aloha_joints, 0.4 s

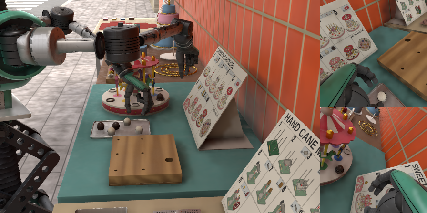R joints 100 46 -94 75 102 -53 -15, 638 -202 163, 0 0 -100, 76 65 0, 31, tips 15 24 125, 24 70 126, 6 70 126, -10 40 66, -22 39 59. L joints 96 7 -108 86 86 -32 39, 427 -200 56, -26 -20 -94, -63 77 1, 40, tips 15 -19 124, 24 -75 125, 6 -74 125, -10 -40 65, -22 -39 59. Torso joints 261. Base. Camera -222 -1306 573, 52 77 -37, 83 -56 -1
[1.678, 0.126, -1.887, 1.509, 1.495, -0.552, 0.674, 0.42, 0.015, -0.019, 0.124, 0.024, -0.075, 0.125, 0.006, -0.074, 0.125, -0.010, -0.040, 0.065, -0.022, -0.039, 0.059, 1.749, 0.805, -1.648, 1.303, 1.780, -0.926, -0.258, 0.32, 0.015, 0.024, 0.125, 0.024, 0.070, 0.126, 0.006, 0.070, 0.126, -0.010, 0.040, 0.066, -0.022, 0.039, 0.059, 0.261, 0.000, 0.000, 0.000]

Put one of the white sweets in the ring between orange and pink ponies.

[1.631, 0.116, -1.910, 1.477, 1.474, -0.511, 0.662, 0.42, 0.015, -0.020, 0.124, 0.024, -0.074, 0.125, 0.006, -0.074, 0.125, -0.010, -0.040, 0.066, -0.021, -0.040, 0.058, 1.746, 0.803, -1.648, 1.300, 1.781, -0.925, -0.260, 0.32, 0.015, 0.024, 0.125, 0.024, 0.071, 0.126, 0.007, 0.070, 0.126, -0.010, 0.040, 0.066, -0.021, 0.039, 0.058, 0.262, 0.000, 0.000, 0.000]
